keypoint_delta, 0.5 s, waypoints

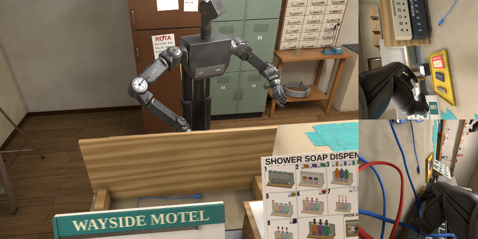R 71 944 1098, 5 69 -73, 100 0 6, 4, tips 15 27 90, 16 49 92, 6 38 53, -8 36 46, -19 36 43. L 562 771 1306, 62 68 -38, 52 0 85, 16, tips 14 -20 90, 14 -60 92, 6 -37 62, -8 -34 55, -18 -33 50. Base. Camera 1019, -2 54 84, 100 4 0

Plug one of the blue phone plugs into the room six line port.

R496505428504501500495501500t501518490i503483488m500500500r500500500l500500499 L501501499497499497502499504t500500500m500500500r500500500l500500500 B500500500
